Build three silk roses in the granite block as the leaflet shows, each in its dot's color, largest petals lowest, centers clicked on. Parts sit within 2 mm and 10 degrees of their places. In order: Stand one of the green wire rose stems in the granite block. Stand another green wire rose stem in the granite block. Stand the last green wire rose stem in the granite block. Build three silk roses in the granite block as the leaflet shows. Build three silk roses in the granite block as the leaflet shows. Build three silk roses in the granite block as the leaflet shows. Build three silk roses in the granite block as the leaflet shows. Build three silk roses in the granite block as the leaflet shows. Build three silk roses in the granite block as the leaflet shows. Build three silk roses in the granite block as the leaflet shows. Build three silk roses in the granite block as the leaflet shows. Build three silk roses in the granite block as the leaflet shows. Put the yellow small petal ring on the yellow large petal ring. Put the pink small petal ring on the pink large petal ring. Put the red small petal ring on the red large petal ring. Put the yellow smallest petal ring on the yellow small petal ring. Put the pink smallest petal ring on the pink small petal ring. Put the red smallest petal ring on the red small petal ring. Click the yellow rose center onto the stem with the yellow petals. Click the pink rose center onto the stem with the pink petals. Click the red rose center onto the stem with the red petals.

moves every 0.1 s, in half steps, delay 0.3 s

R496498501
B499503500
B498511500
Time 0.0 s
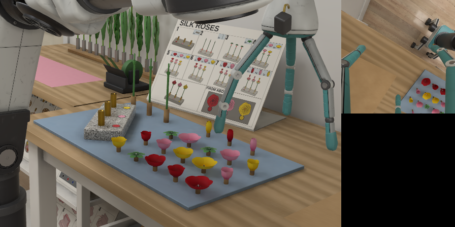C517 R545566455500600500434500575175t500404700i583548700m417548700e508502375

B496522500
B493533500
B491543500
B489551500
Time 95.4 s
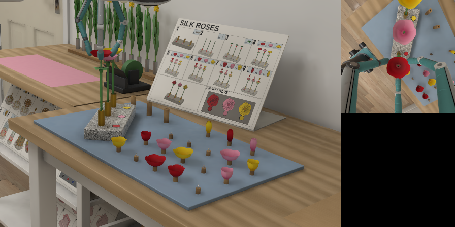C517 R458570599500600500591500458048t500469699i526515699m474516699e489514518

hold
R497500499
hold
hold
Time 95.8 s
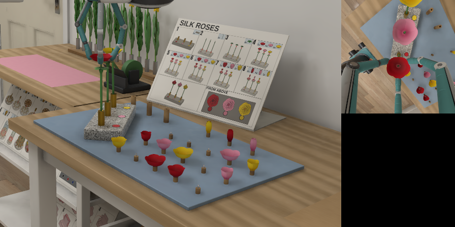C517 R458573599500600500591500458048t500469699i526515699m474516699e489516518

hold
R496506501
R496512501
R496516501
R496516501t500497500i503502500m497501500
Rt500491500i508505500m492504500
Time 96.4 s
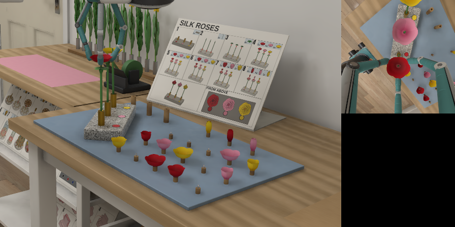C517 R458573599500600500591500458048t500469699i526515699m474516699e489516518

Rt500492500
hold
hold
R498498501
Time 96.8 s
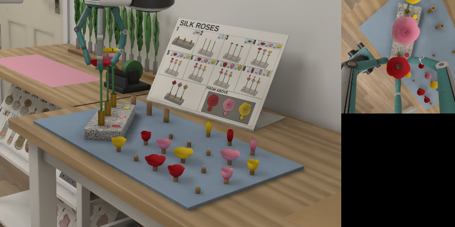C517 R458576599500600500591500458060t500463700i531518699m469518699e489517518

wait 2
R498482501
R499464498t500503500i498499500m502499500
R513446488t500505500i496498500m504498500
R531442472
R559456453t500501500i498499500m502499500
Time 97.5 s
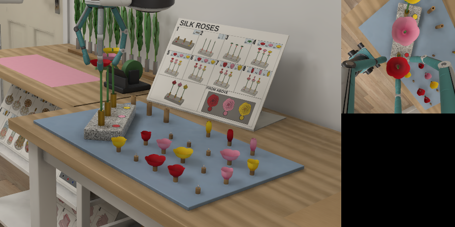C517 R458576599500600500591500458066t500461699i534520699m466519699e489517518

R579478438500498500500t500501500i498499500m502499500
R589508429i499499500m501500500
R593532427500498500500
R589548429500496500500
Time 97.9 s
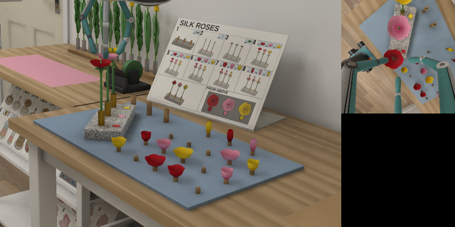C517 R463567595500600500591500458058t500465700i531518699m470518699e489514513

R586560432e490520413
R581568435499496498500
R577572438
R573578440499496498500
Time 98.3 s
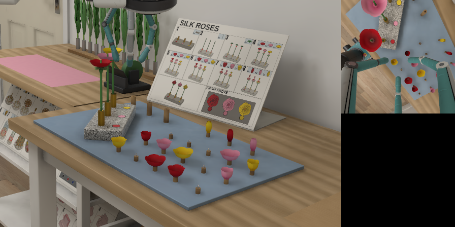C517 R479571583499600500591501459056t500466700i530517699m470518699e489517497

R573582440
R572586440
R568586443499498498500
R563584447
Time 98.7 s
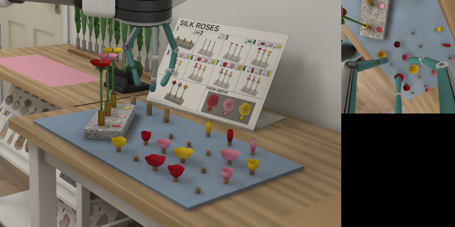C517 R493584572500600500592500461056t500466700i530517699m471518699e487520484

R557580453
R545566463
R530548474
R514524485
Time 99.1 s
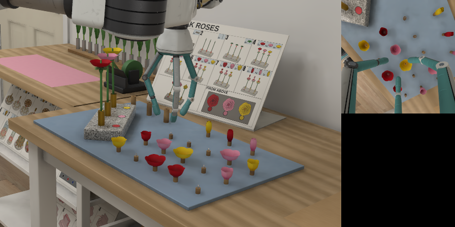C517 R506599562500600500593500462056t500466700i530517699m471518699e485525476

R505510494
hold
hold
hold
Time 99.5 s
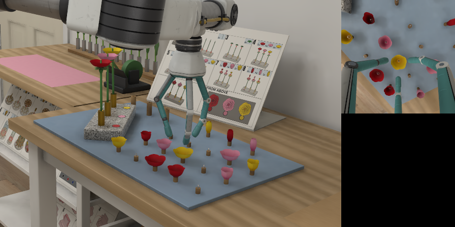C517 R512609557500600499593500462056t500466700i530517699m471518699e483527473

R496508501
R496520501
R496536501
R498544501
R496542501
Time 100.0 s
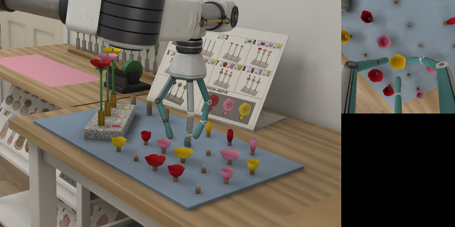C517 R513609557500600500593500462056t500466700i530517699m471518699e483528473

R498532501
R496520499
R497508499
hold
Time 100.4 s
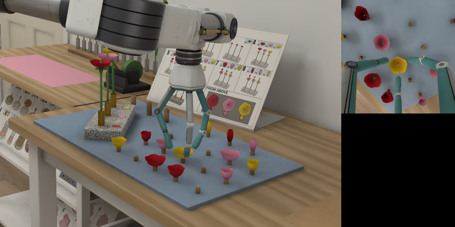C517 R513616557500600499593500462056t500466700i530517699m471518699e483530474

Rt500503500i498499500m502498500
Rt500505500i496498500m504497500
Rt500505500i496498500
Rt500505500i496498500m504498500
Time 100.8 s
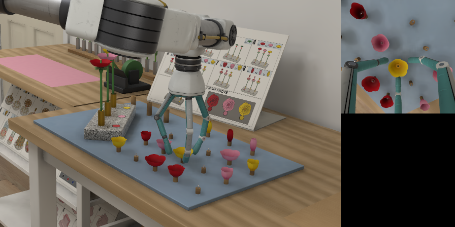C517 R512619557500600500593500462056t500466700i530517699m471517699e483531474

Rt500501500i500499500m501500500
Rt500501500i498499500m502499500
Rt500501500
hold
Rt500502500i499499500m501499500
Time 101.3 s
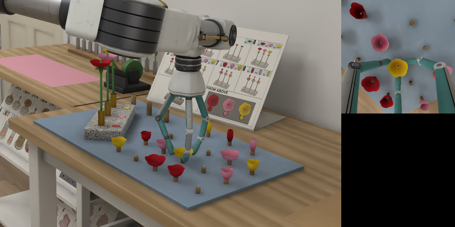C517 R512619557500600500593500462042t500473699i524514699m476514699e483531474

Rt500501500i499499500
Rt500499500
Rt500499500
hold
R496492501
R496482501
R490464509
R482448524
R470430545e512478526
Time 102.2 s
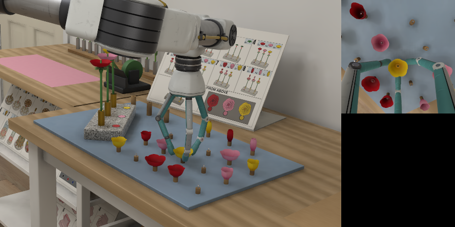C517 R512619557500600500593500462040t500474699i523513699m477513699e483531474

R457416565
R447406579
R442404585
R439406588
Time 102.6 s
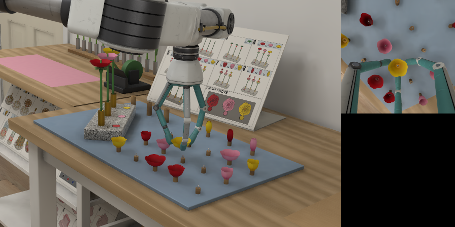C517 R510612560500600500593500462040t500474699i523513699m477513699e484529476

R438408590
R437412593
R435414593
R433418594
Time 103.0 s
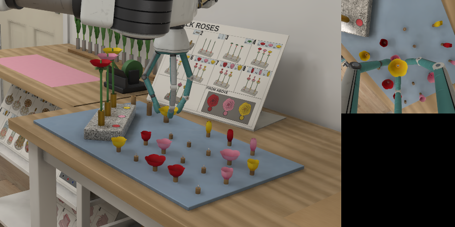C517 R502596574500600500593499462040t500474699i523513699m477513699e487525487

R431422597
R428430600
R427436602
R424444605e485470607
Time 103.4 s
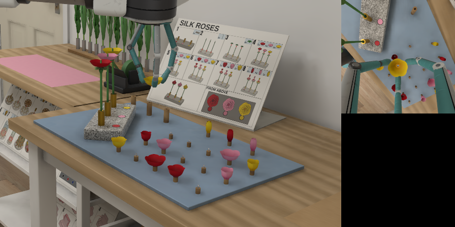C517 R491582590500600500593499462040t500474699i523513699m477513699e490520503

R423452610e477468610
R423464610
R427478608
R438490597
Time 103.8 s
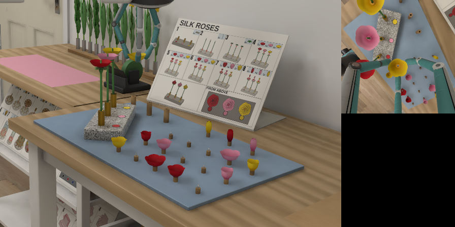C517 R479571608500600499593500462040t500474699i523513699m477513699e488515522

R453496577
R470498551
hold
hold
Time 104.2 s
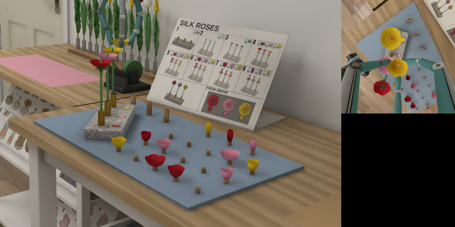C517 R467566626500600499593499462040t500474699i523513699m477513699e483511541

hold
hold
R493498511
R489500524
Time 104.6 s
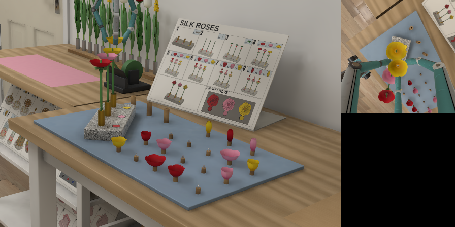C517 R464566632500600499593499462040t500474699i523513699m477513699e480511547

R486500536
R485500538
R485504534
R487508525
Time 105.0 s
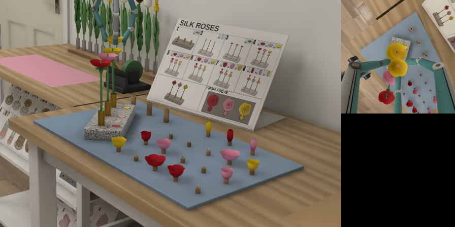C517 R463566634500600500593500462040t500474699i523513699m477513699e479511548

R492514515
R496516508
R499516503
R497516499
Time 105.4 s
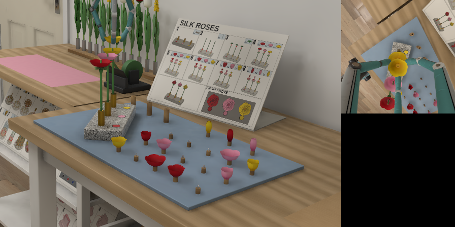C517 R461567640500600499593500462040t500474699i523513699m477513699e476510554

R496516499
R496514499
R496510501
hold
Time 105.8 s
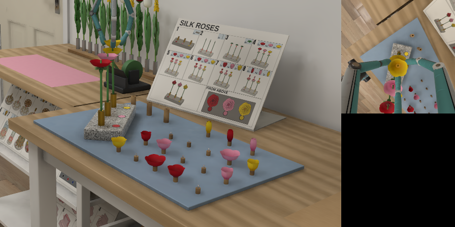C517 R461570641500600500593500462040t500474699i523513699m477513699e476512554

hold
R497498499
hold
hold
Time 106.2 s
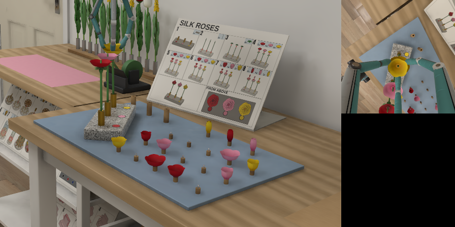C517 R461573641500600500593500462040t500474699i523513699m477513699e476513554

hold
Rt500499500i501501500m499501500
Rt500493500i506504500m494504500
Rt500492500i507504500m493504500
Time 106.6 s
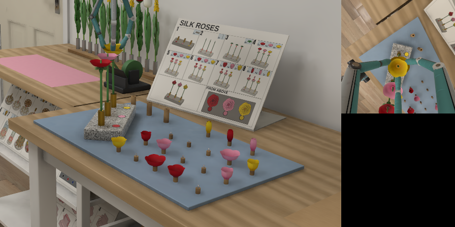C517 R461573641500600500593500462040t500474699i523513699m477513699e476513554

hold
hold
hold
hold
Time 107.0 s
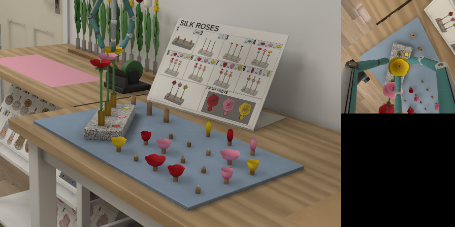C517 R461573641500600500593500462052t500467700i528516699m472516699e476513554

hold
hold
R499482498
R506464492
R524452470
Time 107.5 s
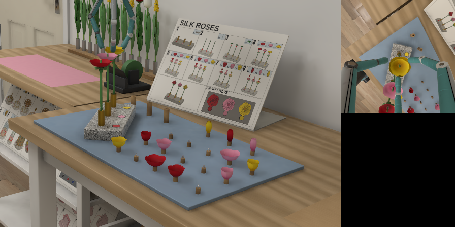C517 R461573641500600500593500462056t500465700i530517699m470517699e476513554

R546452446
R569464424
R582480412
R586500406
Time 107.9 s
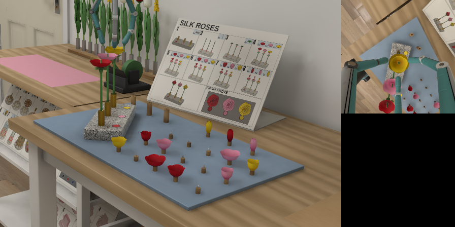C517 R463568639500600500593500462056t500465700i530517699m470517699e477511553

R586512404
R586522404
R584528405
R584534407
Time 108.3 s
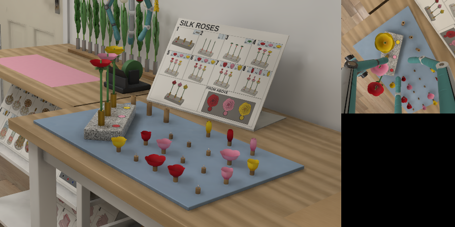C517 R476564625500600500593500462056t500465700i530517699m470517699e484510538

R583538409
R581542410500500500500
R581544410
R579548411
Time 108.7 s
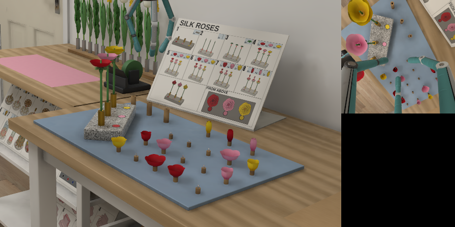C517 R491569609500600500593500462056t500465700i530517699m470517699e488513521

R580552413
R578556413
R578558413
R577560416
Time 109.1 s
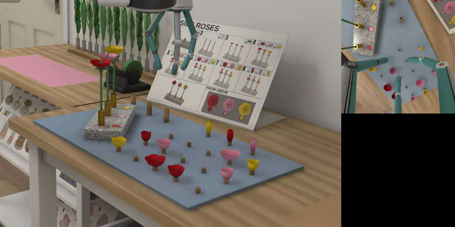C517 R506577593500600500593500462056t500465700i530517699m470517699e490517507

R575564416
R575568418
R573570419
R569570424
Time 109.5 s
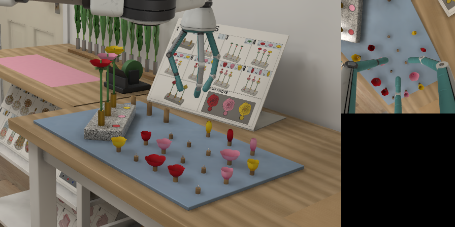C517 R520587579500600500593500462056t500465700i530517699m470517699e489521495

R560568431
R546556446
R532542461
R516524478
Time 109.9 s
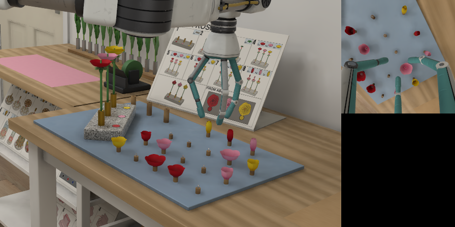C517 R533600565500600500593500462056t500465700i530517699m470517699e487525488

hold
hold
hold
hold
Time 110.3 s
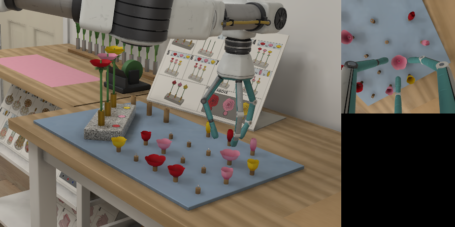C517 R540608557500600500593500462056t500465700i530517699m470517699e487528485

R496508501e501516502
R498520501e502520506
R498536501
R498542501
R496540501
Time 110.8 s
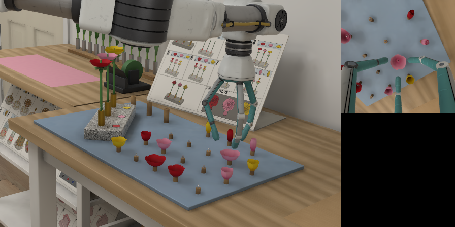C517 R540609557500600500593500462056t500465700i530517699m470517699e487529485

R496534501
hold
R498508501
hold
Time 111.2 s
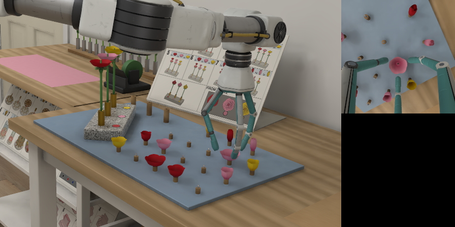C517 R540616557500600500593500462056t500465700i530517699m470517699e487532486

Rt500503500i498499500m502499500
Rt500505500i496498500m504498500
Rt500505500
Rt500505500i496498500m504498500
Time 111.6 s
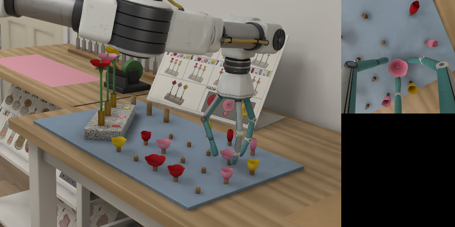C517 R540619557500600500593500462056t500465700i530517699m470517699e487533486

Ri496498500m504498500
Ri498499500m502499500
Rt500501500i499499500m501499500
Rt500502500i499499500m501499500
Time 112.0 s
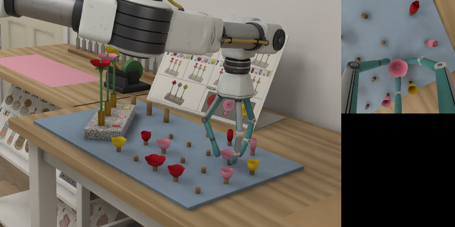C517 R540619557500600500593500462046t500471700i526515699m474515699e487533486

Rt500501500
hold
Rt500499500
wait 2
R496488499
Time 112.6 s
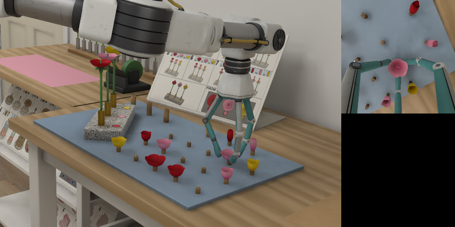C517 R540619557500600500593500462039t500475699i523513699m477513699e486533486

R496476499
R487456506
R476438516
R455422531
R436414543
